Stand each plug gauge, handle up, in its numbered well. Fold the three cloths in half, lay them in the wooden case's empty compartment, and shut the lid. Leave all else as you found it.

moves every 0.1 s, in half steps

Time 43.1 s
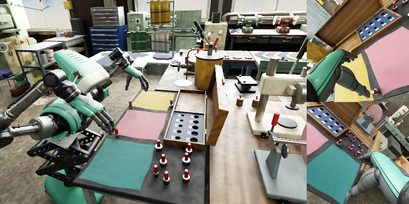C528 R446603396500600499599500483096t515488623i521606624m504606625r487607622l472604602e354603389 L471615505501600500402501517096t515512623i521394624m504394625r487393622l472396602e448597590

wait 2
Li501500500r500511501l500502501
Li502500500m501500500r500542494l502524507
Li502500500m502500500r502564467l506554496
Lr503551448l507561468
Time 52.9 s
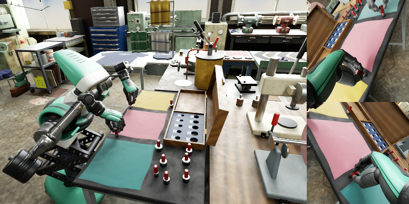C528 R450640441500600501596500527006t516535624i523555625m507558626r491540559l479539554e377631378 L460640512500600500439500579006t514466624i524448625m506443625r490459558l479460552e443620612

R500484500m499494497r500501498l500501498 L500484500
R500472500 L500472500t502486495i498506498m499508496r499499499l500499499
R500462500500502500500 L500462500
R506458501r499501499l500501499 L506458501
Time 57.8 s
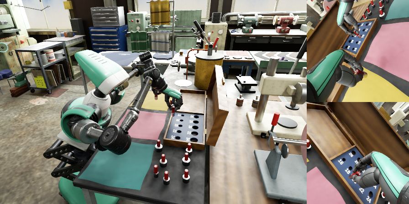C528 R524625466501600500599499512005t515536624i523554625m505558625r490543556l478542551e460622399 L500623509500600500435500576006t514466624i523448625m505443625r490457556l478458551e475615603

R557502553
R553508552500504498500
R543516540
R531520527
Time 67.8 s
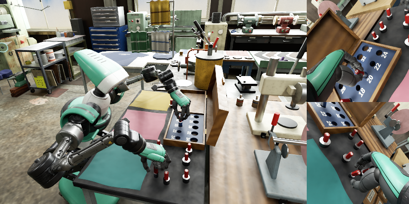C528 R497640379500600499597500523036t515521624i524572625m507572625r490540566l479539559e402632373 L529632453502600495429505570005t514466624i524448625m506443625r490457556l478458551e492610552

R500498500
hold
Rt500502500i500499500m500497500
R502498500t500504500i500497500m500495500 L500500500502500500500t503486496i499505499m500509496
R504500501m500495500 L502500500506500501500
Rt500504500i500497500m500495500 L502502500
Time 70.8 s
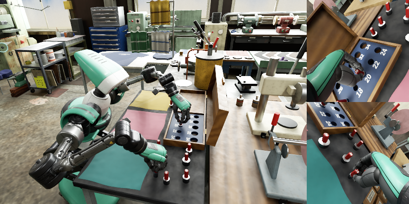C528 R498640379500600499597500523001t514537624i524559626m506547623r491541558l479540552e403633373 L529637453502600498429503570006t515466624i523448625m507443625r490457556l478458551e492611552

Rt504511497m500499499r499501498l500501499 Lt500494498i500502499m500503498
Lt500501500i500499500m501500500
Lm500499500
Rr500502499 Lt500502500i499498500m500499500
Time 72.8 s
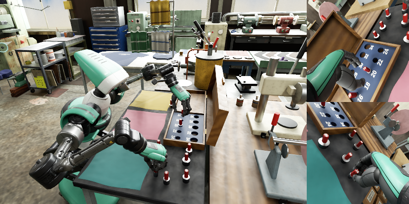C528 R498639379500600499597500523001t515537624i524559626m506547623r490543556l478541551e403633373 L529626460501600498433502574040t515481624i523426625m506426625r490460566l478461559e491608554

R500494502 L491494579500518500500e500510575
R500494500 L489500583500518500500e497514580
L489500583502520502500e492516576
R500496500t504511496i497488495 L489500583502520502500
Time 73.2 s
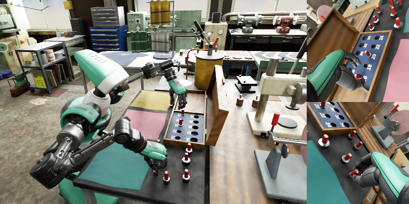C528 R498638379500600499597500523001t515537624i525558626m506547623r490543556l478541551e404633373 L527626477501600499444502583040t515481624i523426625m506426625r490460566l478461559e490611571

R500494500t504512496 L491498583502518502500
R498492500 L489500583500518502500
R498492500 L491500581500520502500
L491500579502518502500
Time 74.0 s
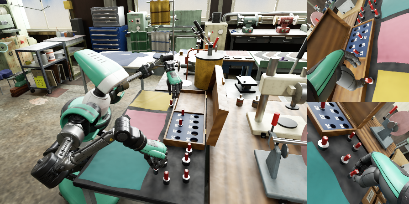C528 R498637379500600499597500523001t515536624i525558626m506547623r490543556l478541551e405632373 L523626507501600500465500594040t515481624i523426625m506426625r490460566l478461559e483620594

L495500531500508502500
L497500521
L498500511
hold
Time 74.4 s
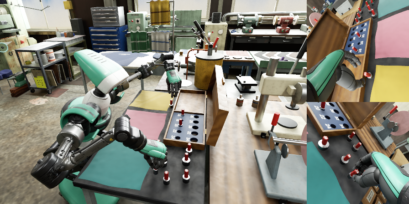C528 R498637379500600499597500523001t515536624i525558626m506547623r490543556l478541551e405633373 L523626511500600500467500595040t515481624i523426625m506426625r490460566l478461559e481621597

hold
R500498500
Lt500502501i500497501m500502500
Lt500509502i498489502m499514492
Lt500520501i495478501m499524476
L500498500500502500500t500526498i493476498m500528460
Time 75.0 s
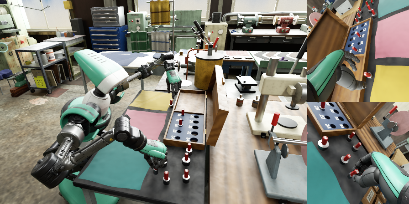C528 R498636379500600499597500523001t515536624i525558626m506547623r490543556l478541551e405633373 L523626511500600500467500595053t514495626i520408628m505446608r490460566l478461559e481621597

Lt501522497i494481496m501516461
Li498491497m501506475
Li499495498m501500489
Li499498499m500500496
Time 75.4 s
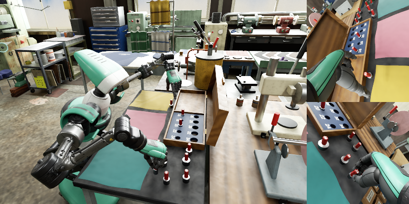C528 R498636379500600499597500523001t515536624i525558626m506547623r490543556l478541551e405633373 L523626511500600500468500595072t515512623i516395624m506456575r490460566l478461559e481621597

hold
hold
Ri497487495
hold
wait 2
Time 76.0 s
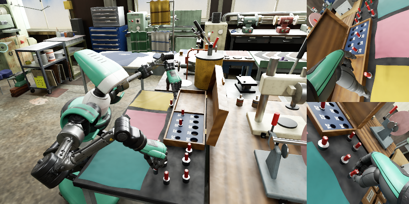C528 R498636379500600499597500523001t515536624i525558626m506547623r490543556l478541551e405633373 L523626511500600500468500595072t515512623i515394624m506456574r490460566l478461559e481621597

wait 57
Ri496487495m499498499
hold
hold
Rm501500500
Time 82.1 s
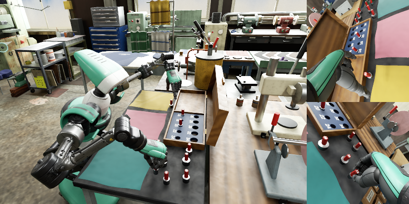C528 R498636379500600499597500523001t515536624i523558626m505546622r490543556l478541551e405633373 L523626511500600500468500595072t515512623i515394624m506456574r490460566l478461559e481621597

hold
hold
hold
hold
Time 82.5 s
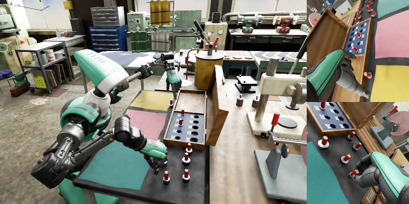C528 R498636379500600499597500523001t516536624i523558626m506546622r490543556l478541551e405633373 L523626511500600500468500595072t515512623i515394624m506456574r490460566l478461559e481621597

Rt503511497i498488496
Rt502508498i499490496m500501500
hold
hold
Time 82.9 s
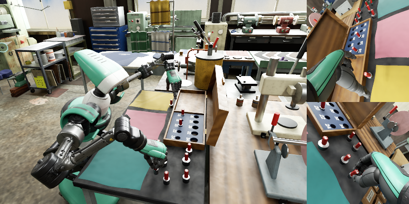C528 R498636379500600499597500523001t515536624i524558626m506546622r490543556l478541551e405633373 L523626511500600500468500595072t515512623i515394624m506456574r490460566l478461559e481621597

hold
hold
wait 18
Rt504509497m499500500
hold
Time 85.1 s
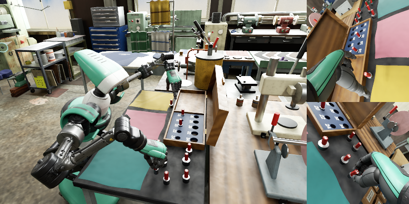C528 R498636379500600499597500523001t515536624i525558625m506547622r490543556l478541551e405633373 L523626511500600500468500595072t515512623i515394624m506456574r490460566l478461559e481621597

hold
Rm500501501
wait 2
Rt503510497
Ri497490497
hold
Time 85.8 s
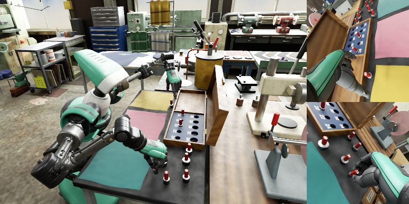C528 R498636379500600499597500523002t515536624i524558626m505547623r490543556l478541551e405633373 L523626511500600500468500595072t515512623i515394624m506456574r490460566l478461559e481621597

Rt504511497
Ri498489496m500499499
hold
hold
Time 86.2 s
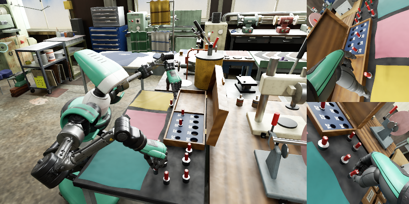C528 R498636379500600499597500523001t515536624i524558626m505547622r490543556l478541551e405633373 L523626511500600500468500595072t515512623i515394624m506456574r490460566l478461559e481621597

Rt503512496
hold
Ri498488495
hold
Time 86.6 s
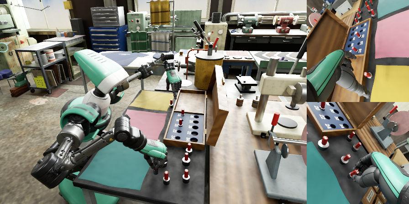C528 R498636379500600499597500523001t515536624i524558626m505547622r490543556l478541551e405633373 L523626511500600500468500595072t515512623i515394624m506456574r490460566l478461559e481621597

Rt504512496
hold
hold
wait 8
R498492500 L498500500t500492501i500510502
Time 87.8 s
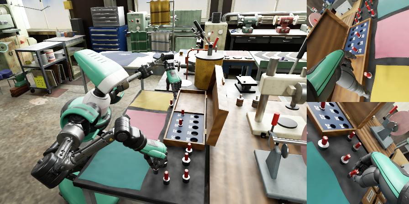C528 R498636379500600499597500523001t515536624i525558626m505547622r490543556l478541551e405633373 L523626511500600500468500595072t515512623i515394624m506456574r490460566l478461559e481621597

R498484500 L498502500t500486501i500516502
R500474500 Lt500485501i500516501
R500466502 L500504502t500487500i500512500
R500458502 L500504502t500487500i500512500
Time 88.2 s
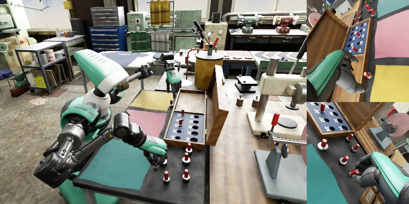C528 R498632379500600499597500523001t515536624i525558626m505547622r490543556l478541551e408632373 L523627511500600500468500595047t515496624i515412625m506456574r490460566l478461559e481621597

R501452504t505512496i496488495 L500506500t500486500i500512500
R504452513 L500506500t500487500i500512500
R510458527500502500500 L500508500t500499500i500502500
R520470545500504500500 L500510500t500495499i500506499m500500499r500500498l501500499
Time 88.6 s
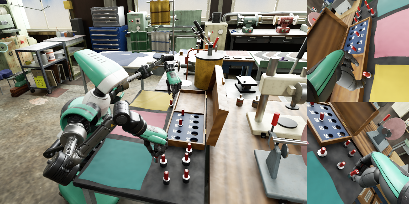C528 R499622382500600500597500522001t515536624i524558626m505546622r490543556l478541551e416631374 L523628511500600500468500595027t515482624i515425625m506456574r490460566l478461559e481622598

R525482565502504500500 L498510500t500499500i500502500m500500501r500501500l501500500
R531492578502504498500 L498510500t500497500i500503500m500500501r500501500
R534498584502506498500 L498510500i500501500m500500501r500500501l500500501
R534500586502506498500 L500510500t500493499i500508499m500500498r500499499l500500499
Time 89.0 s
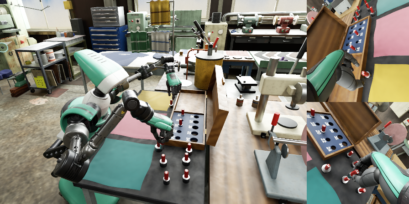C528 R506620398501600501598499519001t515536624i524558626m505546622r490543556l478541551e425631376 L523631511500600500468500595024t515481624i515427625m506457575r490460566l479461559e481623598

R534500586504506497500e541492514 L500510500t500499500i500501500m500500499r500499500l500500501
R534500586 L500510500500502500500t500494499i500506499m500500499r500500499l500500499
R534500586502504498500 L498510500t500502501i500496501m500500501r500500501l500500501
R534500586502506498500 L498508500
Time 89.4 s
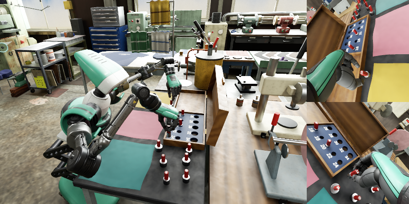C528 R514620416502600502599497515001t515536624i524558626m505546622r490543556l478541551e435629380 L523633511500600500469500595017t515476624i515432625m506457573r490460566l479461559e481625599

R534500586504506497500 L498510500
R534498586504506497500 L500510500
R534498586502506498500 L500510500
R534500586502506500500e551486538 L500508502
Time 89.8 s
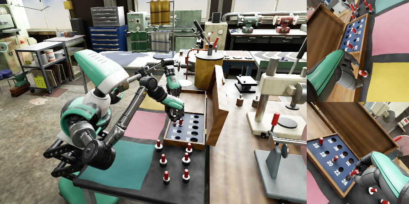C528 R521620434504600503599496511001t515536624i524558626m505546622r490543556l478541551e447627387 L523635511500600500469500595022t515479625i515428626m506457574r490460566l479461560e481626599

R532500586502506500500e547482541 L500508502e497498505
R532500584502506498500 L500508500
R532500582504504497500 L498506498
R530504574504504497500 L498506498
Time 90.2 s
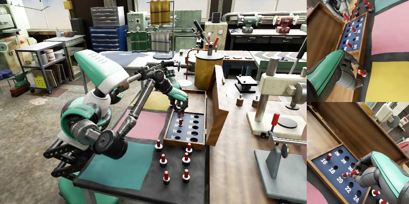C528 R529621452504600505600495507001t516536624i524558626m505546622r490543556l478541551e457624397 L523637511500600500469500595022t515479625i515428626m506457574r490460566l479461560e480626600

R527508564502504498500 L500506500
R518518548 L498504500
R511528531502502498500t503512496m500499499 L498502500
R504534513 L498502500
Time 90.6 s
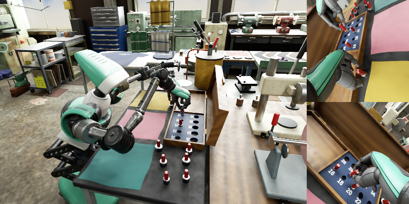C528 R533624463505600505600494505001t516536624i524558626m505546622r490543556l478541551e463624403 L523638511500600500469500595022t515479625i515428626m506457574r490460566l479461560e480626600

R501536504
R500532500 L500500500
R500528500
R498520500e495504493
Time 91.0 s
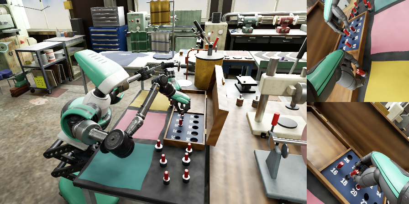C528 R534632464506600506600494504001t515536624i523558626m505546621r490543556l478541551e462628401 L523639511500600500469500595022t515479625i515428626m506457574r490460566l479461560e480626600

R498512500
R498504500
hold
hold
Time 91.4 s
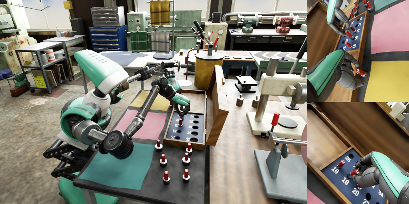C528 R534634464506600506600494504001t515536624i523558626m505546621r490543556l478541551e462629400 L523639511500600500469500595022t515479625i515428626m506457574r490460566l479461560e480626600

hold
hold
hold
L498498500
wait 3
R500498500500500502500 L500498500t500493500i500506500
R500500500501500506500 L502498498
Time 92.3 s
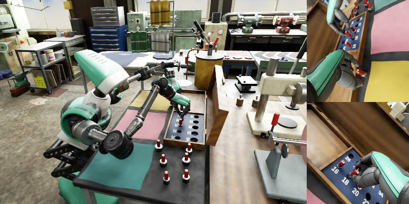C528 R534634464506600506600494504001t515536624i523558626m505546621r490543556l478541551e462629400 L523639511500600500469500595022t515479625i515428626m506457574r490460566l479461560e480626600

R500500500501500506500 Lt500493500i500507500
R500500500501500504500 Lt500494500i500507500
R500500500 Lt500495500i500507500
R500502500 Lt499495500i500507500
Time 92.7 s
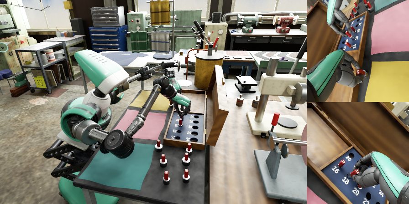C528 R534634464502600507600497504001t515536624i523558626m505546621r490543556l478541551e462628401 L523639511500600500469500595007t515469625i516438626m506457574r490460566l479461560e480626600

R500504500 Lt500494500i501507500
R498504500 Lt500494500i501507500
R498506500 Lt501496499i501505499
R500506500 Lt501491497i502510496m500500498r500500498l500500498
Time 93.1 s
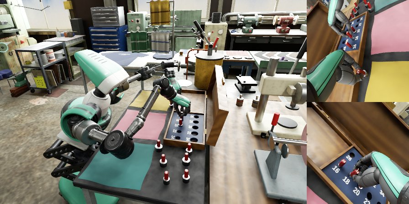C528 R534635464502600507600497504001t515536624i523558626m505546621r490543556l478541551e462629401 L523638511500600500469500595003t515467626i516442627m506457574r490460566l479461560e480626600

R500508500 Lt501486495i502515494m500500497r500500497
R500508500 Lt501484494i502515493m500500497l501500497
R498508500 Li502515494m500500497r500500497
R498506500 Lm500500497r500500497l501499497
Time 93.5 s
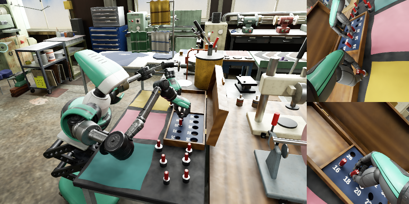C528 R534637464502600507600497504001t515536624i523558626m505546621r490543556l478541551e462630400 L523639511500600500469500595002t515466624i516443626m506456571r490460563l479461557e480626600

R500504500 Lt502485495m500500497
R500504500m500500501 Lm500500497r500500497l500500498
Lm500500497r500500497l500500498
R498502498
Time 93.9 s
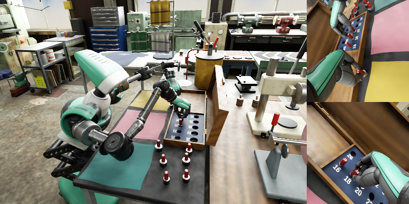C528 R534638464502600507600497504001t515536624i523558626m505546622r490543556l478541551e462631400 L523639511500600500469500595002t515466624i516443626m506456567r491460560l479460554e480626600

Lm500500497r500499497l500499498
hold
R500502500
Lm500499498r499499499l500499499
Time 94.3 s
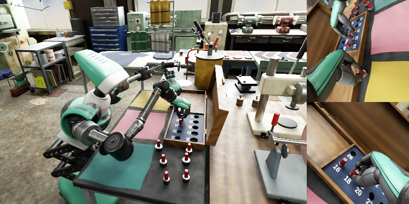C528 R534638464502600507600497504001t515536624i523558625m505546622r490543556l478541551e462631400 L523639511500600500469500595002t515466624i516443626m506456564r491459557l479459552e480626600

hold
Rt501506499i499494498
Rt500501500i500499500 Lr500499499
Rt500499500i500501500m500501500
Rt500499500i500502500m500502500
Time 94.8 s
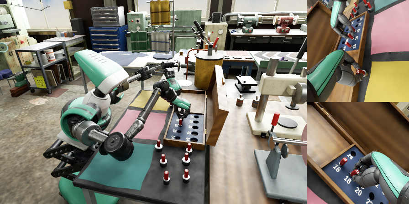C528 R534638464502600507600497504003t515535625i524560626m505546622r490543556l478541551e462631400 L523639511500600500469500595002t515466624i516443626m506455563r490458556l478458551e480626600

Rt500498499i500502499m500503500
Rt500497500i500503500m500504501
Rt501492500i500508500m500515502r500498504l500499502
Rm500517502l501498505
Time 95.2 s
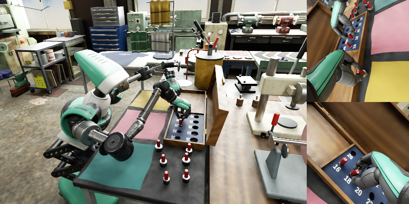C528 R534638464502600507600497504016t515529624i524565626m505556624r490542558l478541552e462631400 L523639511500600500469500595002t515466624i516443626m506455563r490458556l478458551e480626600

Rt500495500i500504500m501514502r500498507l500499504
Rm501507501r500500504
Rr500500504l500500502
hold
R498496500t500496500i500504500m500505500r500500502
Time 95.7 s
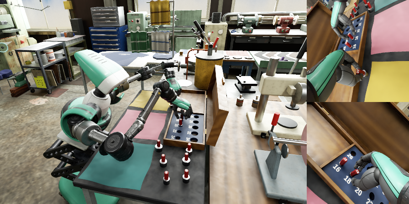C528 R534638464502600507600497504026t515526624i524568626m506567625r490541564l478540557e462631400 L523639511500600500469500595002t515466624i516443626m506455563r490458556l478458551e480626600

R498488500t500493500i500507500m500508500r500500502l500500502
R500478500
R500470500r500499501
R500466498
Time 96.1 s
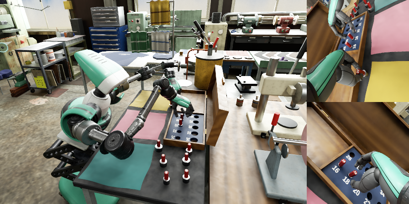C528 R534635464502600507600498504039t515520624i524574626m506574625r490541566l478540559e462629401 L523639511500600500469500595002t515466624i516443626m506455563r490458556l478458551e480626600

R499462492
R496466474500502500500l501499501
R494476452498504500500
R493486432498504500500e472496468 L500494500
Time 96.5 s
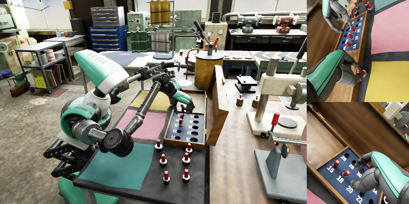C528 R533628458502600506600498503040t515519624i524575626m506575625r490540566l479539559e461626400 L523639511500600500469500595002t515466624i516443626m506455563r490458556l478458551e480626600

R493494418498504500500e465500461 L500488500
R492498412498504500500e461504460 L498478500
R492500412498504500500 L498468500
R492498412498506500500 L500456500
